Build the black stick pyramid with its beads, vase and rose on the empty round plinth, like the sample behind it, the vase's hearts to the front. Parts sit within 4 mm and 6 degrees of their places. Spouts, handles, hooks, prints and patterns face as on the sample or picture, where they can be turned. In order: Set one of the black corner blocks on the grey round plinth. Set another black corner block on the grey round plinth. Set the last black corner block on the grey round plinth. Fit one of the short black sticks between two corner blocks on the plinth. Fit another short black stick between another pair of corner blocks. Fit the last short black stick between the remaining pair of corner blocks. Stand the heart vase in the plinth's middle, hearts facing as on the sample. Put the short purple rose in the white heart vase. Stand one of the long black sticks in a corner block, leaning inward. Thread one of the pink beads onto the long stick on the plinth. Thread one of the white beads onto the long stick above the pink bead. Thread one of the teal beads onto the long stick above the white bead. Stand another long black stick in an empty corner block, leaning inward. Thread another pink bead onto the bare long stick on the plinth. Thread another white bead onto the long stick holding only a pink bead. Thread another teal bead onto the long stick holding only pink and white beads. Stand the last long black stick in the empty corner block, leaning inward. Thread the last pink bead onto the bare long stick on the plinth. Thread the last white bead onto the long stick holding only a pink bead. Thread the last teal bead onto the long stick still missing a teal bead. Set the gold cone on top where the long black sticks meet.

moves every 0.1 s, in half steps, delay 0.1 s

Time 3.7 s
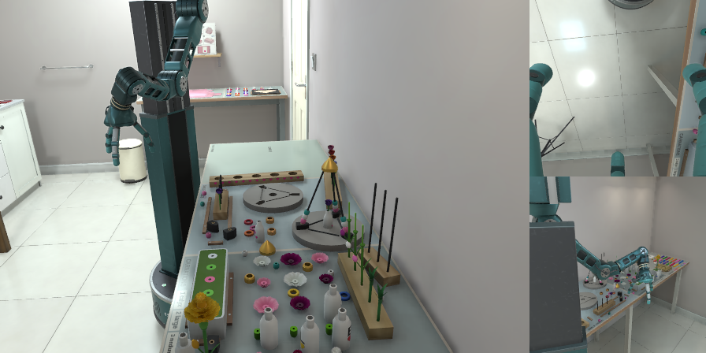C521 R388600567500600500584500445148t500416653i573542653m427542653e419555620

hold
R507498496500494500500t500506500i495497500m505497500
R517496490500486500500t500512500i490494500m510494500
R535494480500470500500i490494500m510494500
R554492470501454497500t500509500i491495500m509495500
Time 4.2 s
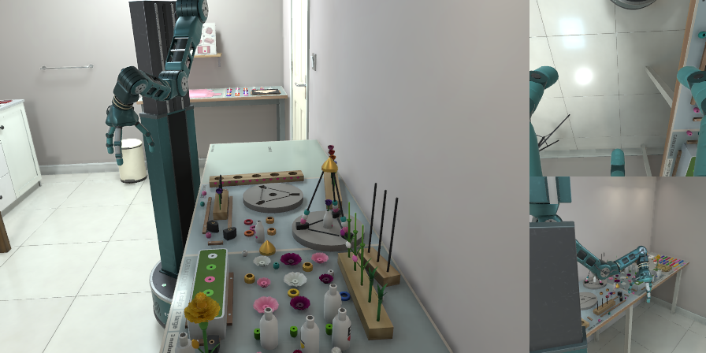C521 R390600565500600500588500452135t500424653i566538653m434538653e420555620

R566488463501444497500t500506500i491495500m509495500
R570486461499440498500t500505500i491495500m509495500
R571486463499438498500t500505500i491495500m509495500
R572486464501438497500t500507500i491495500m509495500
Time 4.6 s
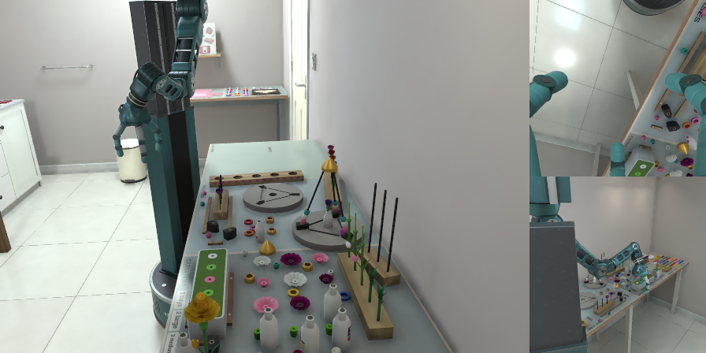C521 R404597557502600501600498492113t500433653i555532653m445532653e427555619

R572484464499438498500t500508500i491495500m509495500
R573484466499440498500t500508500i490494500m510494500
R572486469499440498500t500508500i490494500m510494500
R575484470499440498500t500508500i490494500m510494500
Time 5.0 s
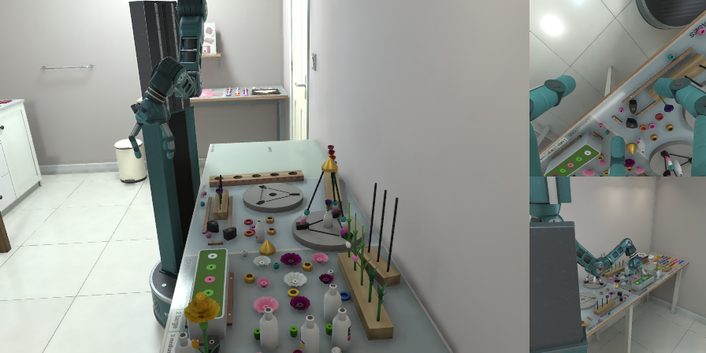C521 R420594550502600502592497538091t500442653i544526653m456526653e434555619

R576484471497440499500t500508500i490494500m510494500
R574484472497440499500t500508500i489494500m511494500
R573486475498438501500t500511500i489494500m511494500
R576486476498438501500t500512500i489494500m511494500
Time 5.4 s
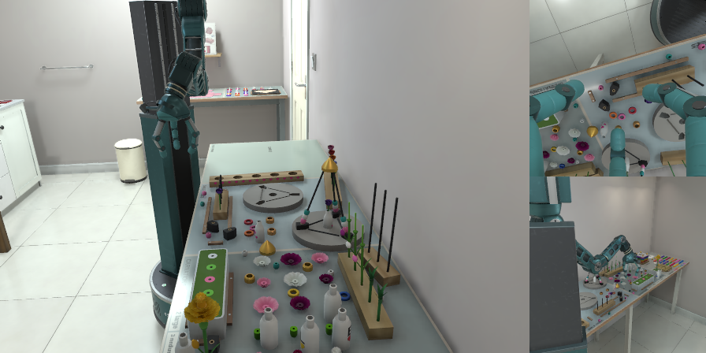C521 R437591543501600502565498576066t500451653i533519653m467519653e441554618

R576486476497440499500t500512500i495497500m505497500
R572486478497442499500t500513499i495497499m505497499
R560488485497452499500i498499499m502499499
R542492490499468498500t500509497i486492495m514492495
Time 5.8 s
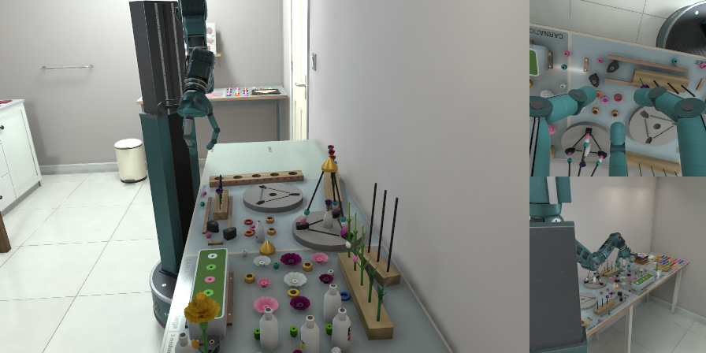C521 R453588538500600501526500597043t500467653i525514653m475514653e446552617

R522496494499482498500t500502500i499499500m501499500
Rt500501500i498499500m502499500
Rt500513496i487493493m513493493
Rt500501501i503502501m497502501
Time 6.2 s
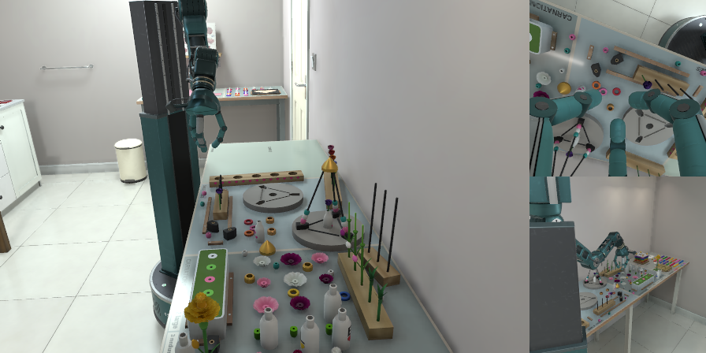C521 R457587537500600500514500599033t500471652i520511651m480511651e447551616

hold
R500504500t500495503
R500514500e500514500
R501530502e500530500
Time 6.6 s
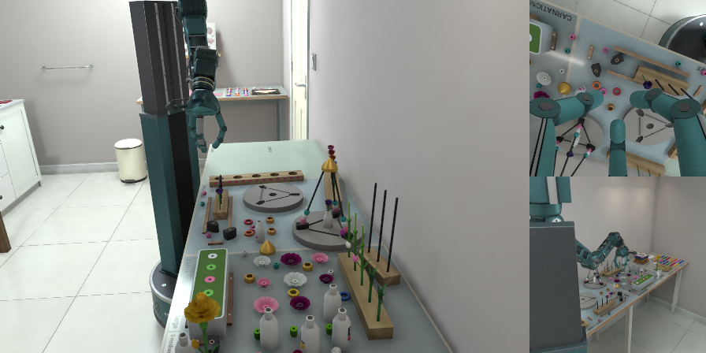C521 R457587537500600500514500599034t500473652i522513652m478513652e447551616

R501542502e500540500
R500550500e501542502
R500546500e500542500
R500540500e500540500
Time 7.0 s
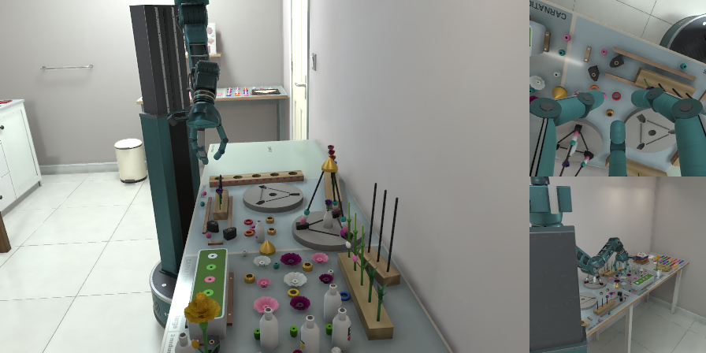C521 R457597538500600500514500599035t500474653i522513652m477513652e447559616

R500536500e500538500
R500536500e500538500
R500538500e500538500
R500538500e500538500
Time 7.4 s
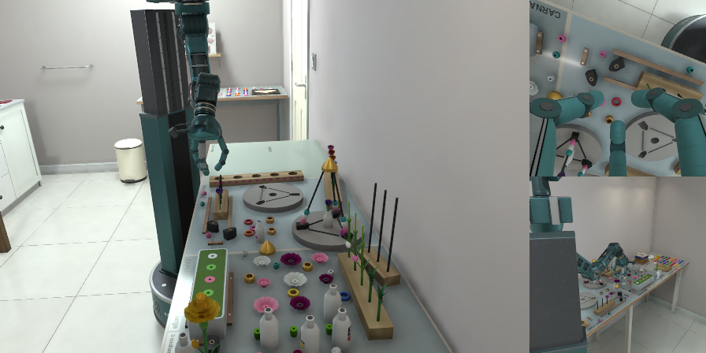C521 R457606537500600500514500599035t500474653i523513652m477513652e447568616

R500536500e500538500
R500536500e502538499
R500536500e502538499
R500534500e501538497
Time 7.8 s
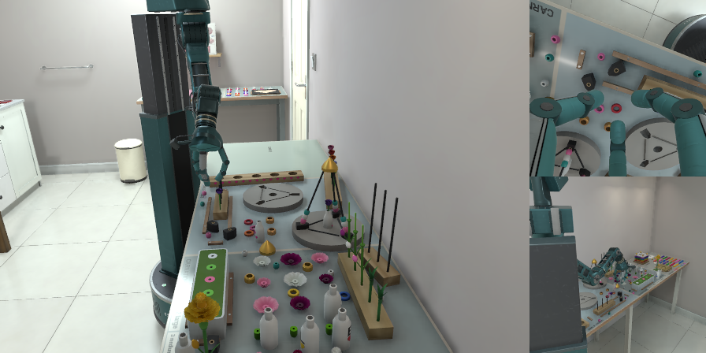C521 R457614537500600500514500599035t500474653i523513652m477513652e447576616

R500524500e501532497
Re501516497
hold
hold
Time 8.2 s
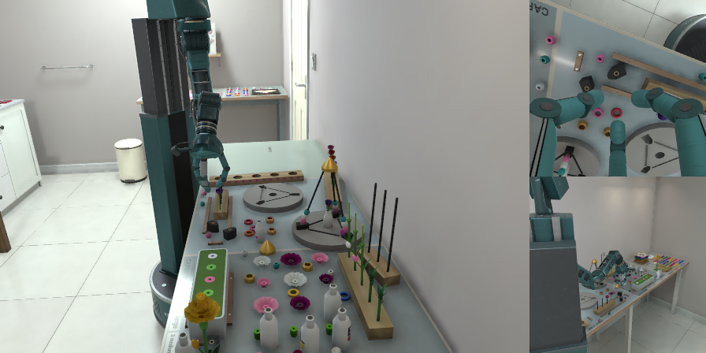C521 R457618537500600500514500599035t500474653i523513652m477513652e447583616

hold
hold
R498516501500502500500
R497534502
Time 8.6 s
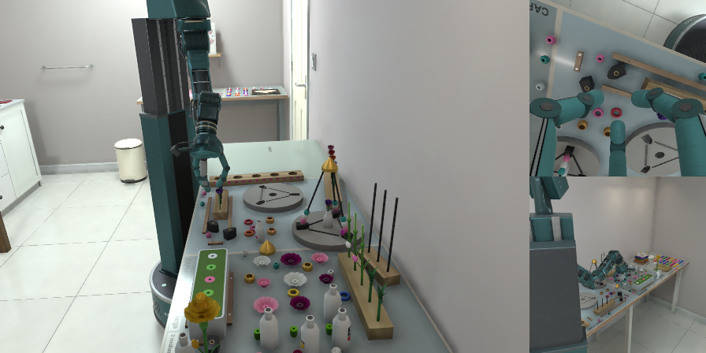C521 R457618537500600500515500599035t500474653i523513652m477513652e447583616

R495554503501504502500
R495568503500506500500
R495576503500508500500
R493576504500508500500
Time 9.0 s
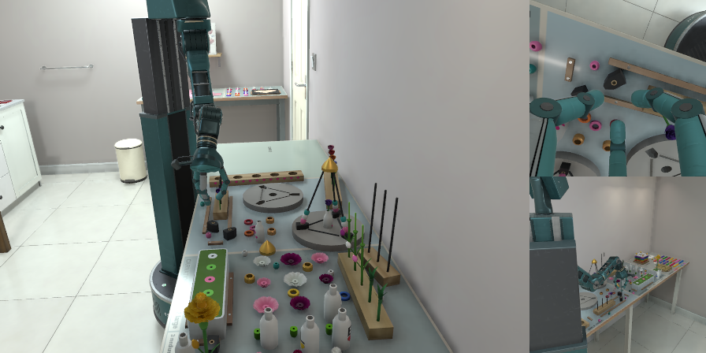C521 R456631538500600501518499598035t500474653i523513652m477513652e447585618

R497578502
R498576501
R500558500498500501500
R501538502
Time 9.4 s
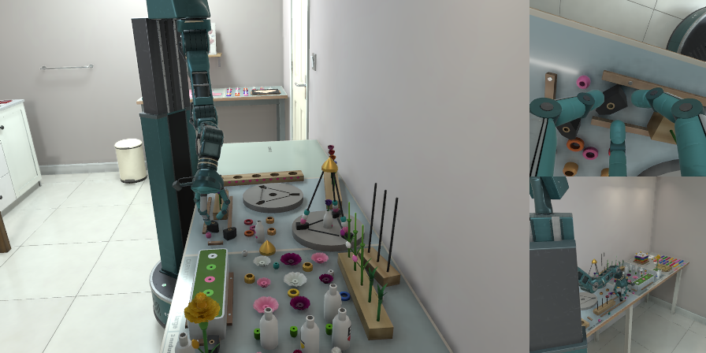C521 R455647538500600501521499598035t500474653i523513652m477513652e446587620

R501518502
R500506500
hold
hold
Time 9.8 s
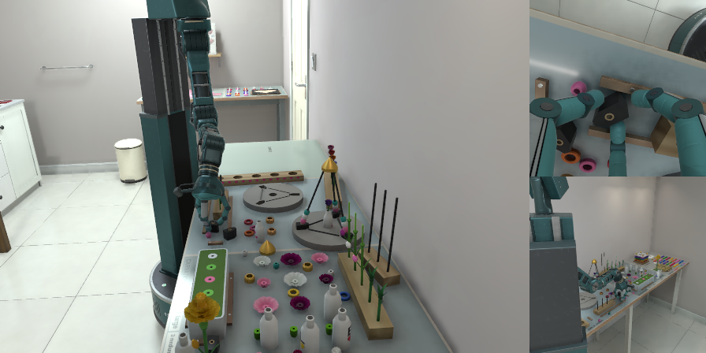C521 R455651538500600500521500598035t500474653i523513652m477513652e446587620

R500496500
R497492499
hold
R500498500
hold
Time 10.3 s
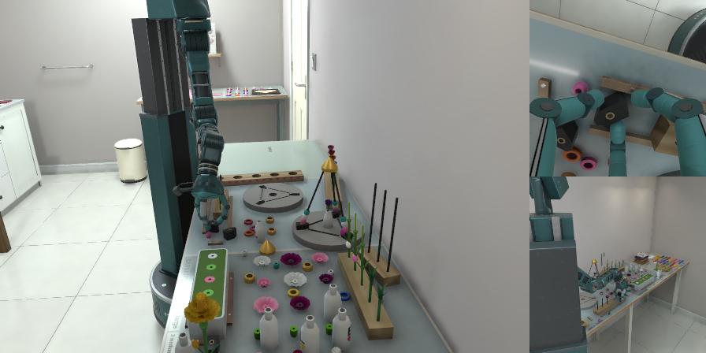C521 R455650538500600500521500598035t500474653i523513652m477513652e446587620

hold
Rt500508500i493496500m507496500
hold
Rt500507500
Rt500504500m504497500
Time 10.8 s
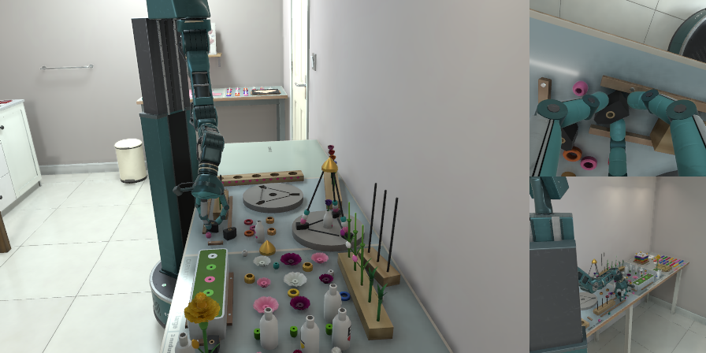C521 R455650538500600500521500598025t500479653i517510652m481511653e446587620

Rt500506499m507496499
Rt500508498m509495498
Rt500509496m512493496
Rt500510495m513492494
Rt500511494m515491492
Rt500511493
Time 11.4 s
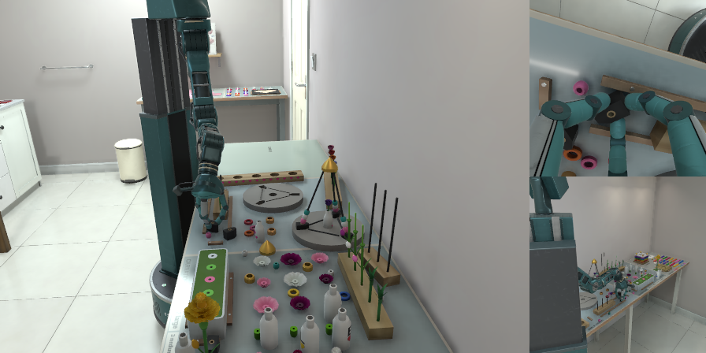C521 R455650538500600500521500598021t500481653i516509652m482510654e446587620

hold
hold
R500492500
R500482500
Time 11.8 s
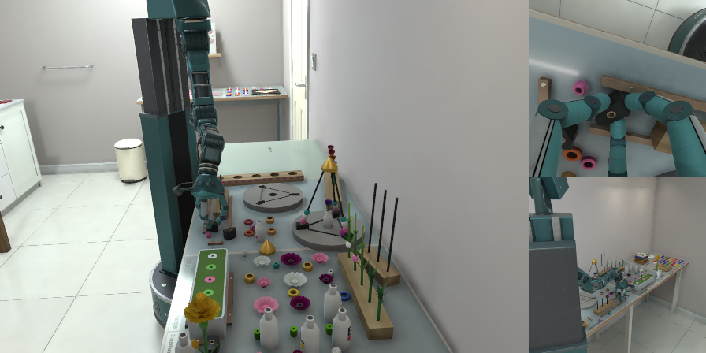C521 R455650538500600500521500598021t500481652i516509652m483510654e446587620

R500466500
R504454503
R529446507501504502500
R559446515500508504500
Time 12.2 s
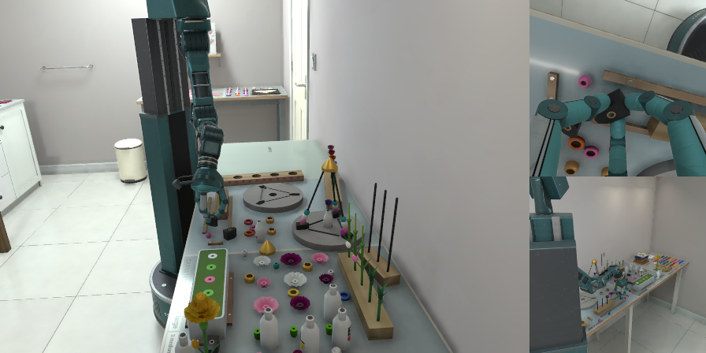C521 R455643538500600500521500598021t500481652i516509652m483510654e446587621

R580454528500510504500
R586468543500510504500
R576482563501510502500
R563492579501512502500
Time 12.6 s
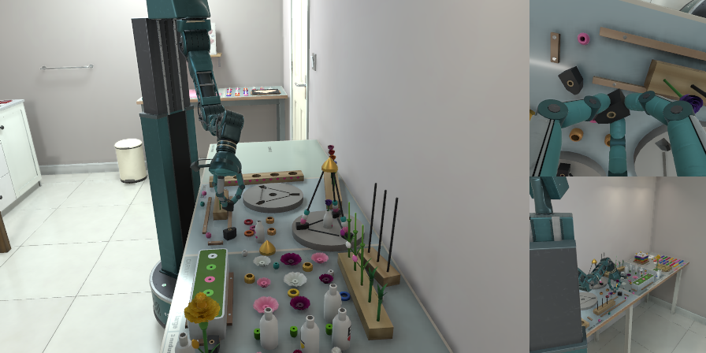C521 R471633544497600500528501596021t500481652i516509652m483510654e455587623

R546502591503514501500
R538508596503514501500
R533512599502514499500
R533512600502512499500
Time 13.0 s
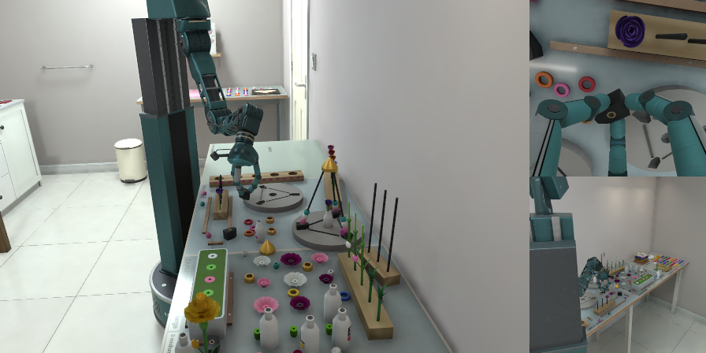C521 R482633563496600501537501593021t500481652i516509652m483510654e459594635

R531512600502512499500
R531512600502514499500
R531512600501514497500
R531510600501512497500
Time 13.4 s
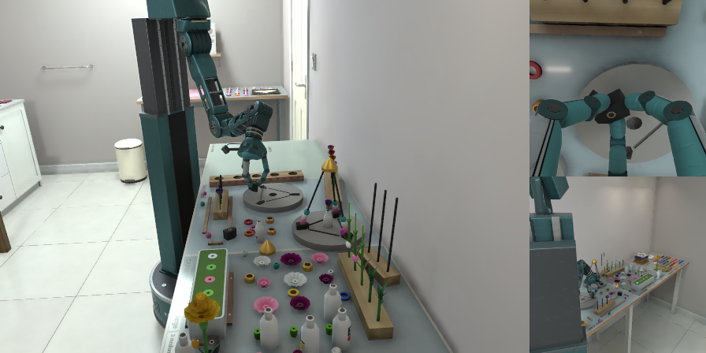C521 R489636585497600501546501589021t500481652i516509652m483510654e459601648

R527510597501512497500
R525514589501512497500
R518518565502508499500
R510520538500506500500
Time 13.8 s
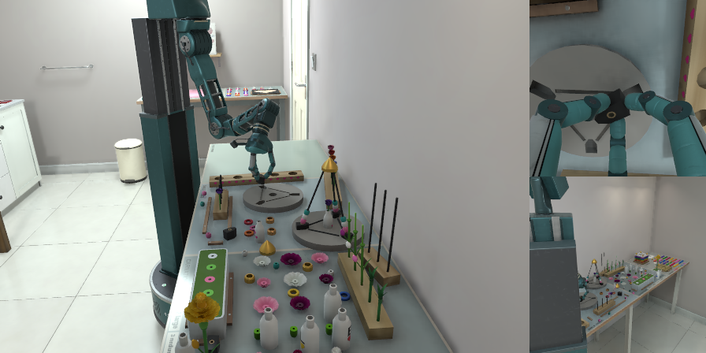C521 R495638606500600500554500584021t500481652i516509652m483510654e457605660

R504514516
hold
hold
hold
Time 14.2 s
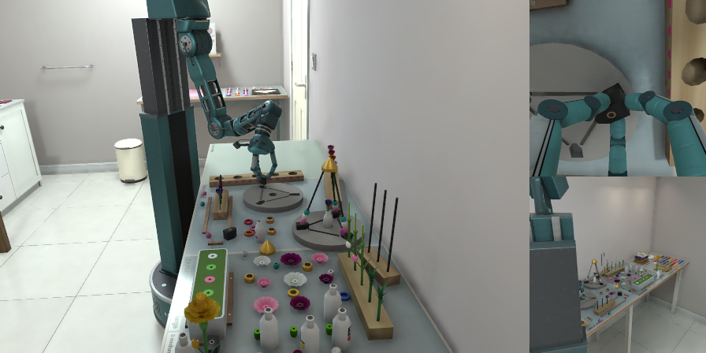C521 R497641611500600500557500582021t500481652i516509652m483510654e456606662

R499504498503498496500
R499510498503498494500
R496514497504500491500
R496514497504500491500
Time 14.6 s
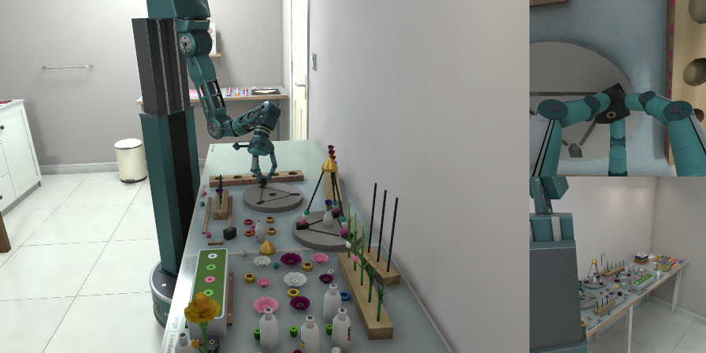C521 R497642611502600501556498583021t500481652i516509652m483510654e455606662

R497512499
R500508500501500497500
R502506499
hold
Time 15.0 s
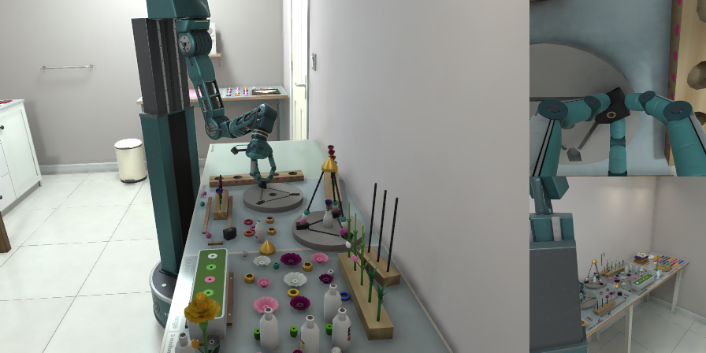C521 R496644611507600503556494583021t500481652i516509652m483510654e453607663

R500504500
R498502501
hold
R498502501
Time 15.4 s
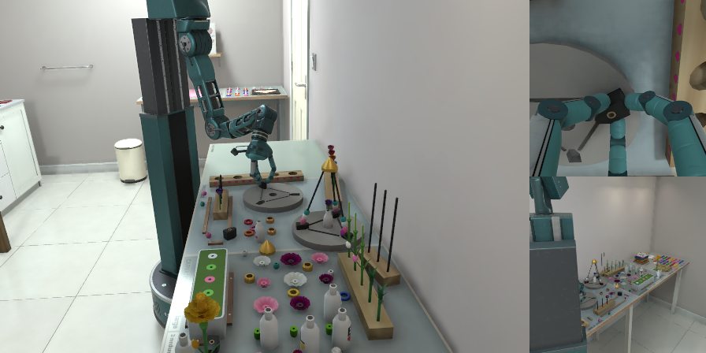C521 R496645611507600503556493583021t500481651i516509652m483510654e453607663

R500502500
R502502499
hold
hold
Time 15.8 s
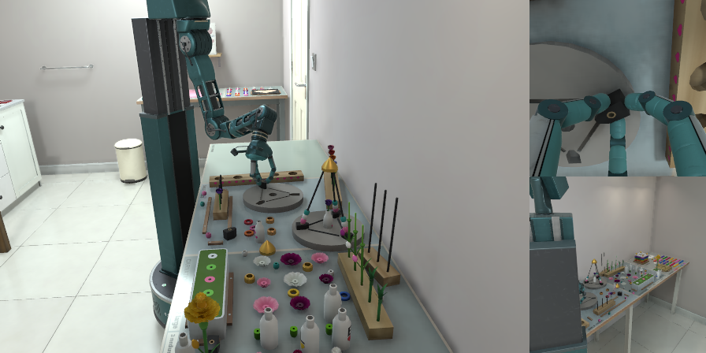C521 R496646611507600503556493583021t500481651i516509652m483510654e453607663

R500500500
R500502500
hold
hold
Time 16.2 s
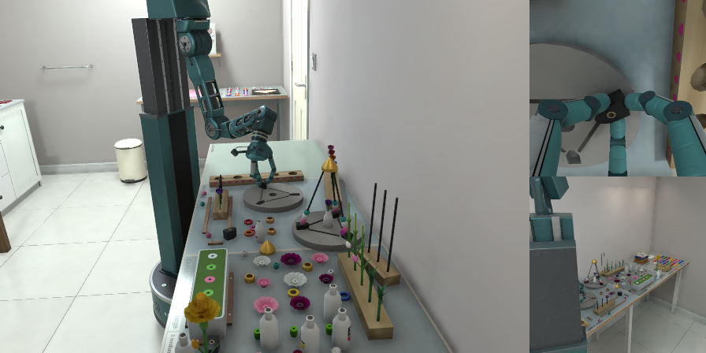C521 R496646611507600503556493583021t500481651i516509652m483510654e453607663

hold
R498506501
R498512501
R500512500
hold
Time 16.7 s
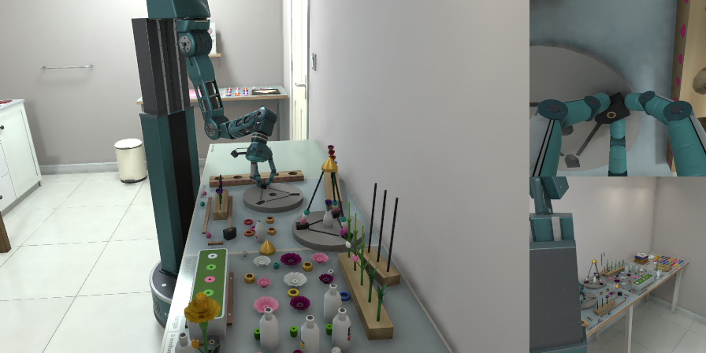C521 R496648611507600503556493583021t500481651i516509652m483510654e452607663

R500502500
hold
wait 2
Rt500500501m501499499
Rt500501500m501500500
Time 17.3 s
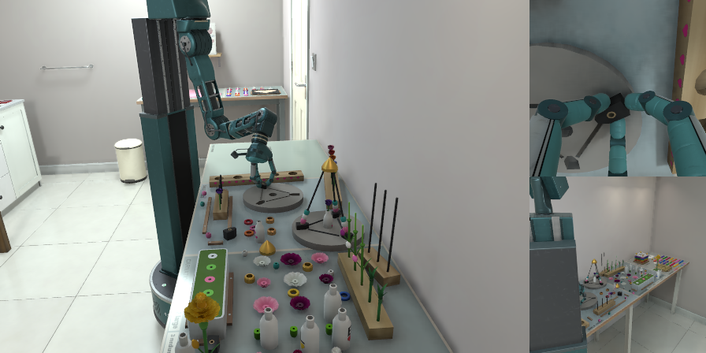C521 R496648611507600503556493583021t500481651i516509652m483510654e452607664

Rt500499500i501501500m499500500
Rt500499499i502501500m499500500
Rt500498499i503502500m499501499
Rt500497499i503502500m498501499
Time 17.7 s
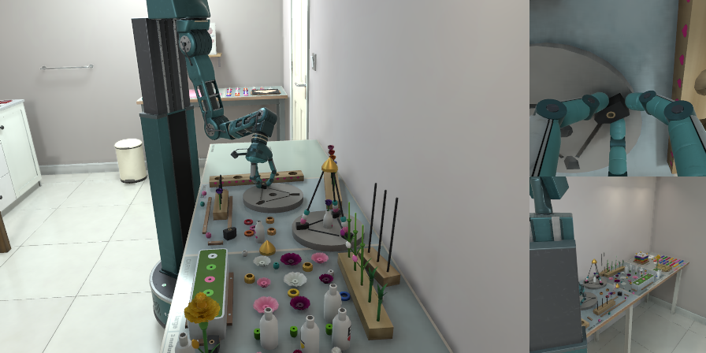C521 R496648611507600503556493583025t500479652i517510652m481511654e452607664

Rt500497500i503502500m497502499
hold
Rt500500501i502501500
hold
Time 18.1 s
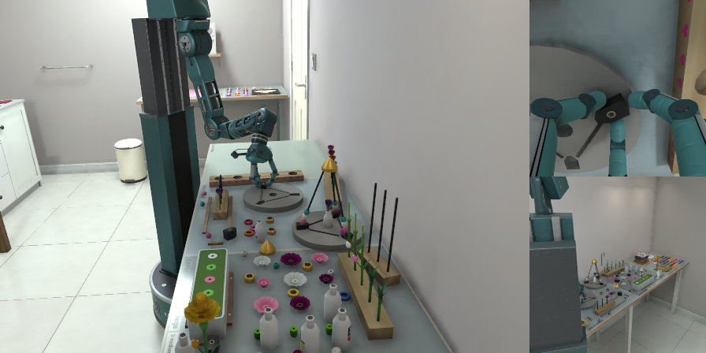C521 R496648611507600503556493583032t500476652i520512652m478513653e452607664

Rt500500501m500500499
Rt500499500
hold
R500496500t500498500i502501500m499501500
R500488500t500498500
R500474500
R500462500
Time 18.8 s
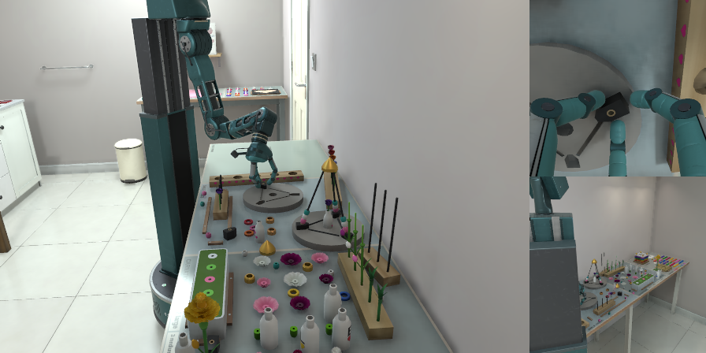C521 R496647611507600503556493583034t500475652i522513652m478513652e453607663

R505458504498492501500
R516464512497480499500
R522470520496470497500
R526474522495466498500
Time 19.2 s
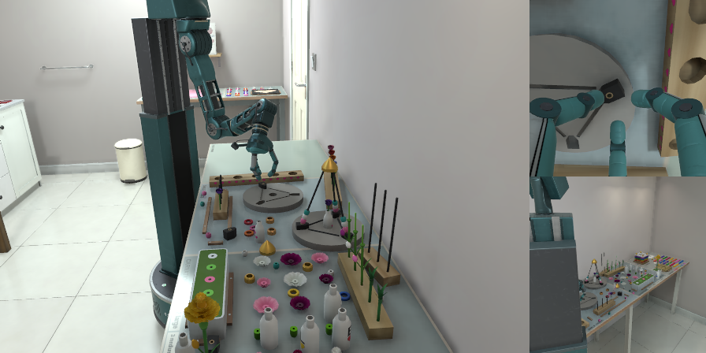C521 R498639612507600502550494587036t500474652i523513652m477513652e454606663

R527476524495466498500
R526476522495466496500
R520480519496472497500
R514486513497482499500
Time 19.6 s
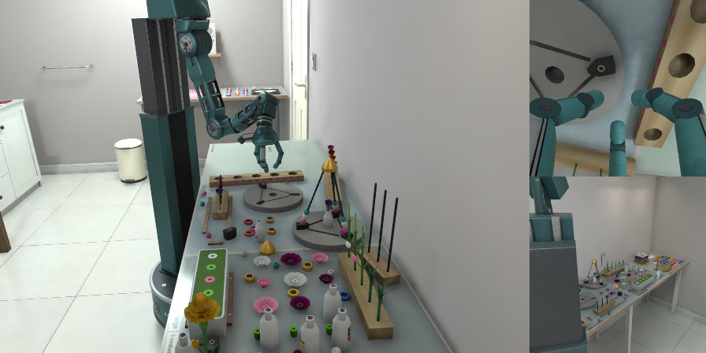C521 R503633617508600500526497597036t500474652i523513652m477513652e454607665

R509492509499490498500
hold
hold
hold
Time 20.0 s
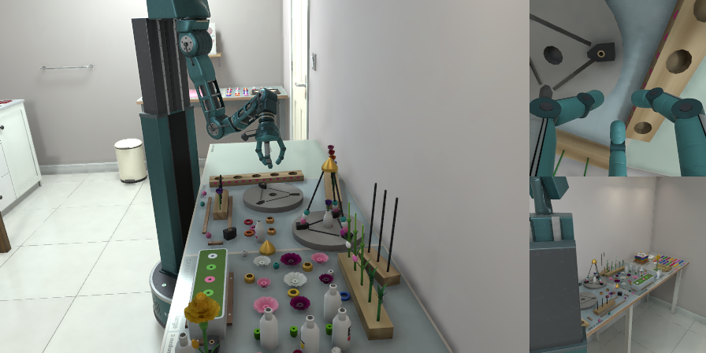C521 R506631619509600500517499599036t500474652i523513652m477513652e454607666

B501500505
B505500518
B509500537
R503500501 B513501552
B515501559
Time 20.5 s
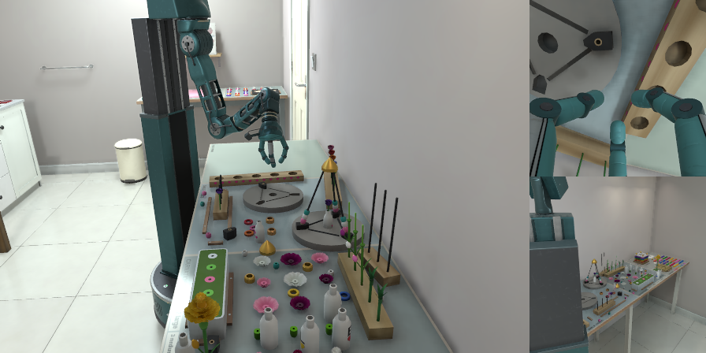C521 R510631623510600500512499599036t500474652i523513652m477513652e457607667

R503500501500498500500 B514501557
B512501547
R498500501500500500500 B508500532
R497500499 B503500513
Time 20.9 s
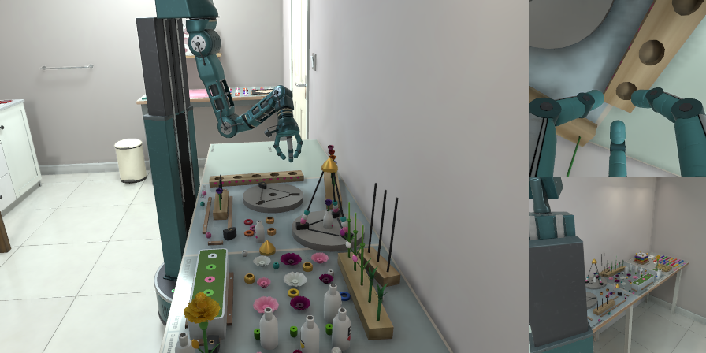C521 R526631636509600502494498600036t500474652i523513652m477513652e465607671

R496498497 B495500498
B484500487
B473501480
B463501473
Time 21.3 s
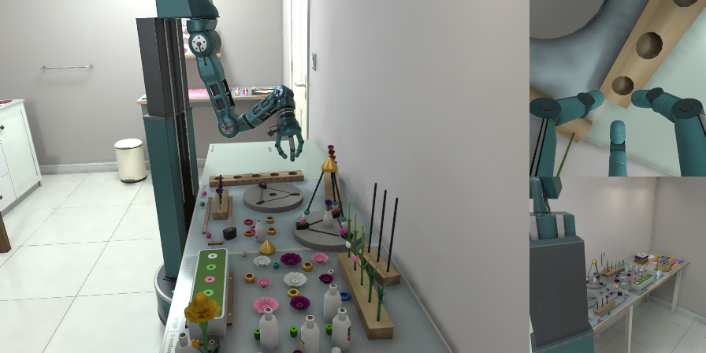C521 R525631637508600502493498600036t500474652i523513652m477513652e464607672

B454501468
R496498500 B447502463
B441502457
B437503455
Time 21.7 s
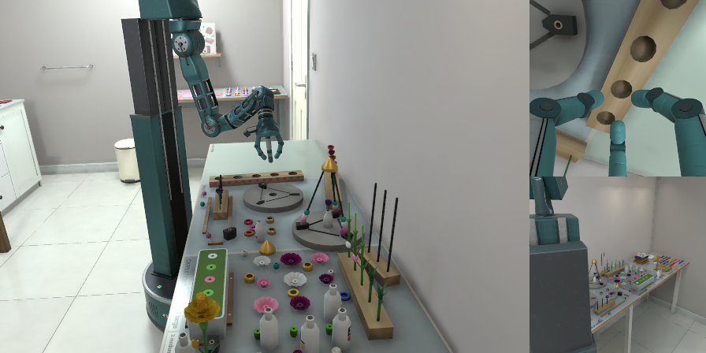C521 R502631635509600501503498600036t500474652i523513652m477513652e445607675

B435503454
B434503453
B435503455
B438503456
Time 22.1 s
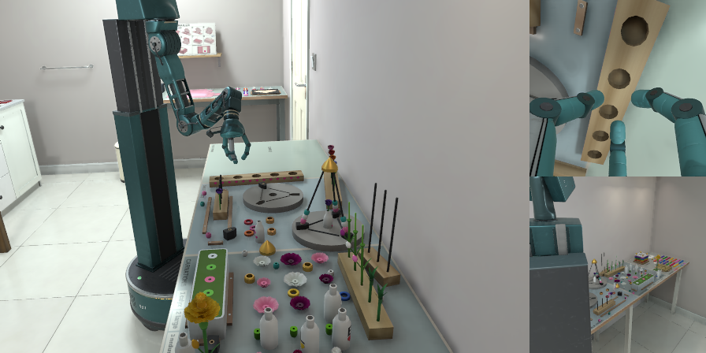C521 R468631636509600500517498599036t500474652i523513652m477513652e417607684

B443502460
B450502466
B459502471
B468501477
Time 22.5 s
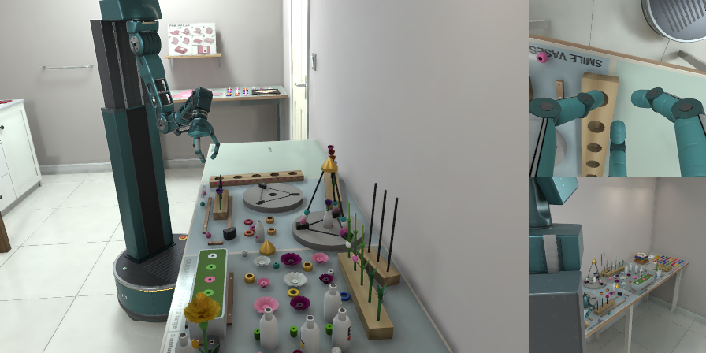C521 R438631642509600499529498596036t500474652i523513652m477513652e394607695

B478501486
R506502499 B489501493
B498501495
B503500489
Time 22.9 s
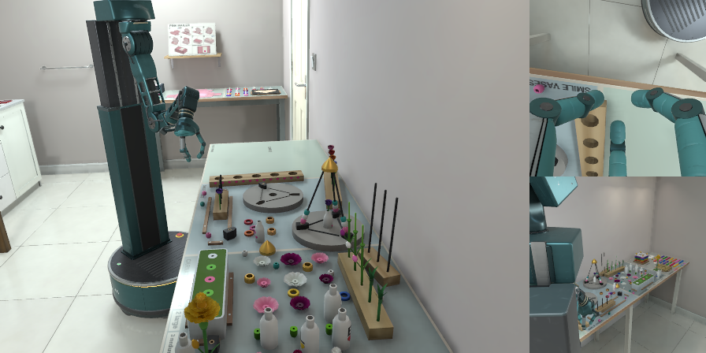C521 R426631645509600498534499594036t500474652i523513652m477513652e385607700

B505500479
R499500498 B507500468
B509500459
R497500499 B511500450
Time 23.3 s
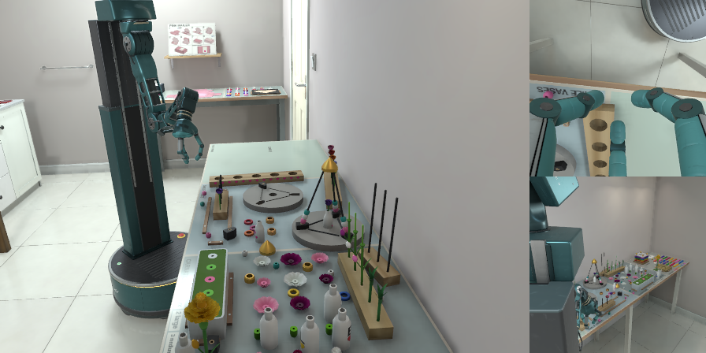C521 R424631640509600498539499592036t500474652i523513652m477513652e385607697

B512500443
B514500436
R499500498 B515499430
R497500499500502500500 B517499425
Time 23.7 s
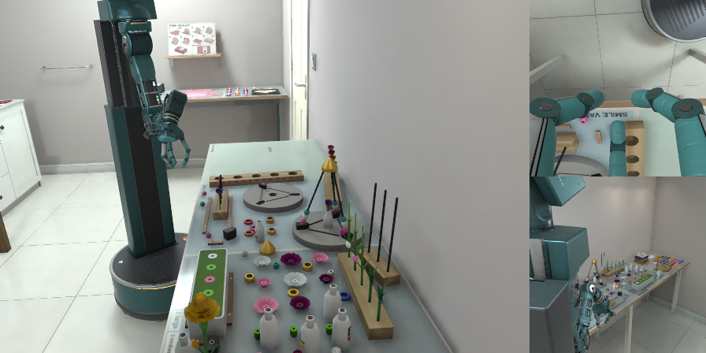C521 R412631626508600496553498585036t500474652i523513652m477513652e383607689

B517499421
B518499418
B519499416
B519499417
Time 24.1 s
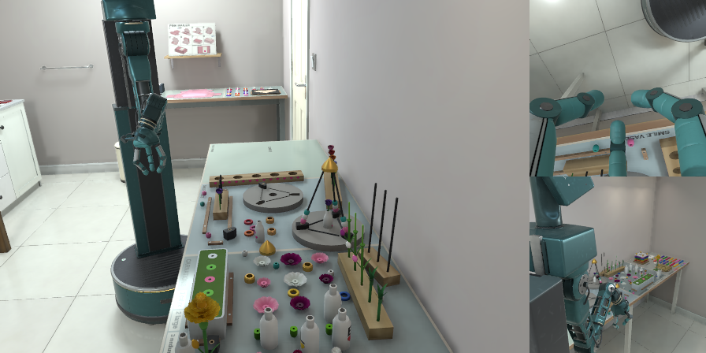C521 R391631610507600495572499570036t500474652i523513652m477513652e377607678

B518499417
B517499419
B517499423
B516499429
